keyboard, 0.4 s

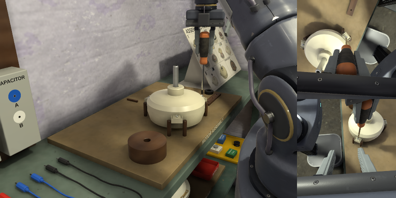R 288 128 913, -40 71 -58, -83 -1 56, 46. L 170 168 837, 0 100 0, 94 0 -33, 29. Base. Camera 405, -1 37 93, 100 3 0

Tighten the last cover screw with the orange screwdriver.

L> a3 q48 x28
